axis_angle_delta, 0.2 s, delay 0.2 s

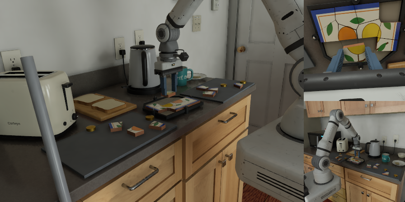R 552 66 67, 0 -1 -100, -5 100 -1, 46. Base. Camera -167 722 351, 75 -59 -32, -63 -78 -4

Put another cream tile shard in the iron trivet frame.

position: -0.5 3.3 -0.9; rotation: 0.01 -0.01 -1.00 4.3; gripper: 4.0
base: 0.0 0.0 0.0
